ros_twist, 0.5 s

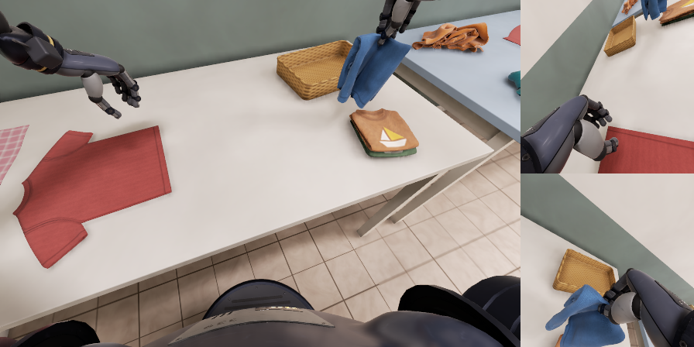R 640 -338 245, 19 -1 -98, 98 -1 19, 0, tips 17 37 125, 18 54 126, 4 49 125, -12 47 122, -28 49 109. L 538 264 162, 0 0 -100, -82 57 0, 30, tips 15 -24 124, 21 -69 125, 4 -69 125, -13 -69 122, -28 -72 109. Base. Head -5 55. Camera 122 -6 459, 57 -5 -82, -9 -100 0

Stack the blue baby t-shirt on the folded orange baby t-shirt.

right_twist: {linear: {x: 0.043, y: -0.101, z: -0.041}, angular: {x: -0.06, y: -0.22, z: 0.36}}
right_gripper: {position: 0.000}
right_thumb: {thumb_x: 0.000, thumb_y: 0.000, thumb_z: 0.000}
right_index: {index_x: 0.000, index_y: 0.000, index_z: 0.000}
right_middle: {middle_x: 0.000, middle_y: 0.000, middle_z: 0.000}
right_ring: {ring_x: 0.000, ring_y: 0.000, ring_z: 0.000}
right_little: {little_x: 0.000, little_y: 0.000, little_z: 0.000}
left_twist: {linear: {x: 0.000, y: 0.000, z: 0.000}, angular: {x: 0.00, y: 0.00, z: 0.00}}
left_gripper: {position: 0.031}
left_thumb: {thumb_x: 0.000, thumb_y: 0.000, thumb_z: 0.000}
left_index: {index_x: 0.000, index_y: 0.000, index_z: 0.000}
left_middle: {middle_x: 0.000, middle_y: 0.000, middle_z: 0.000}
left_ring: {ring_x: 0.000, ring_y: 0.000, ring_z: 0.000}
left_little: {little_x: 0.000, little_y: 0.000, little_z: 0.000}
cmd_vel: {linear: {x: 0.000, y: 0.000}, angular: {z: 0.000}}
head: {pan: 0.00, tilt: 0.00}
